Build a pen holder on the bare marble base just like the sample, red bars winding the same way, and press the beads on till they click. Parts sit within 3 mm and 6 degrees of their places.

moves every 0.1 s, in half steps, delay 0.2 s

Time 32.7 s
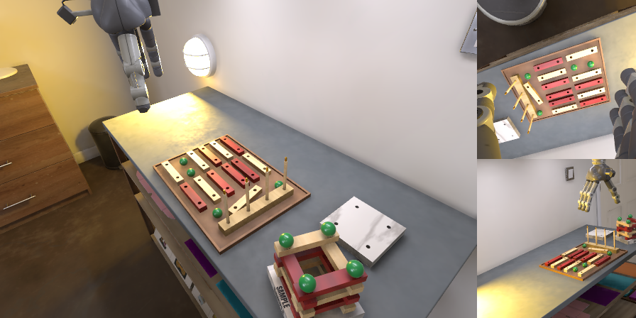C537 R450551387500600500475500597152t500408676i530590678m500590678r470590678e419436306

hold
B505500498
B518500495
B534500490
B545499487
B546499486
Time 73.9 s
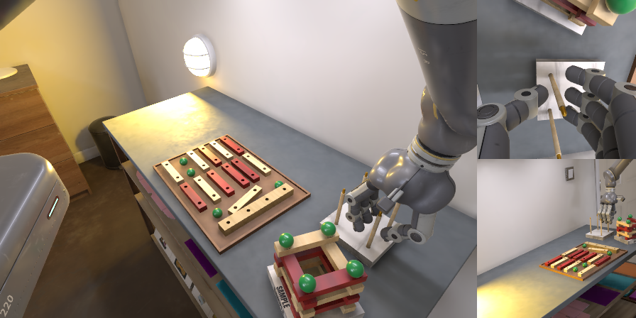C537 R564608337489598514441482579021t500477676i530520678m500521678r470520678e504479289

R500450500
R500430500
R493432509500504500500
R480454526498512501500
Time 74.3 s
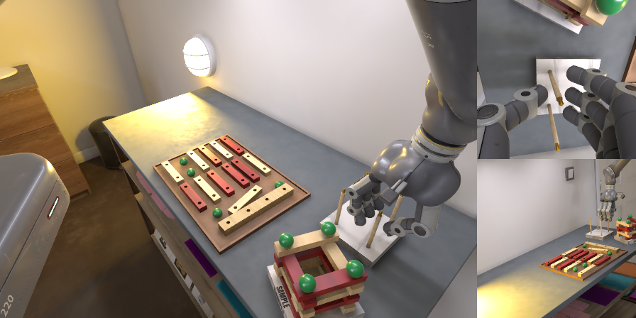C537 R564601337490598514441482579022t500477676i530521678m500521678r470521678e500473288

R465476551498522501500
R449490573497532499500
R439498585495536498500
R436504588495536498500e463474570
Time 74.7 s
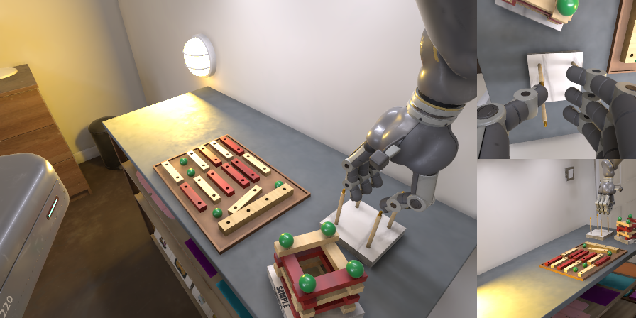C537 R559592345492599515451483586022t500476676i530521678m500521678r470521678e494466294

R436508590496538499500e464480572
R436510588496538499500e465488570
R438512588496536499500e463494570
R438514588497536499500
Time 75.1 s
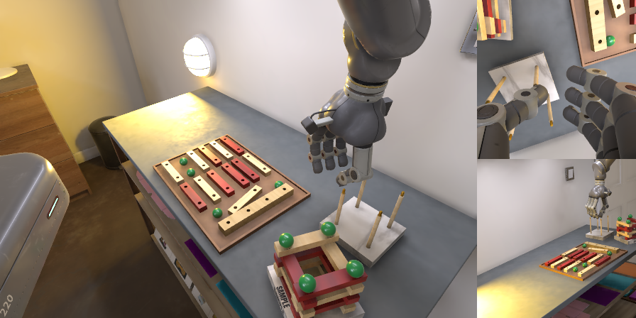C537 R545593364497599513478487597022t500477676i530521678m500521678r470521678e486461310

R438516590497538499500
R436518588496538499500
R436518588496538501500
R438518590496538501500
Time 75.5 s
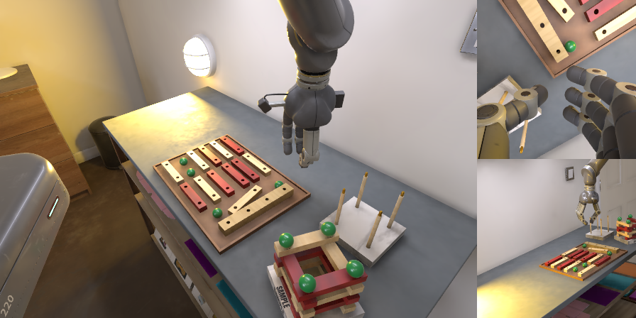C537 R531596384501599510506490599022t500477676i530521678m500521678r470521678e478462326

R440520587496536501500
R438522588496536501500
R438522588496538501500
R440522587496538499500
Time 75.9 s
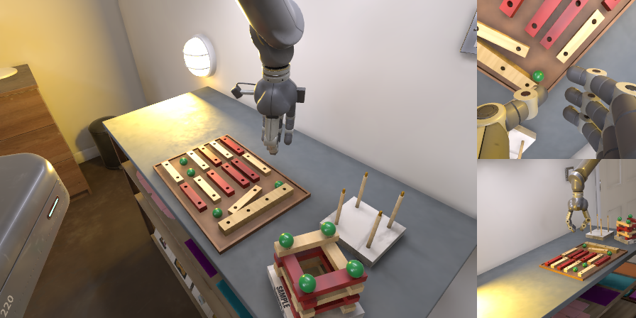C537 R518601403502600506534494594022t500477676i530521678m500521678r470521678e469468342

R440524587498536501500
R440526587499536503500
R441526585499536503500
R441530585496536501500
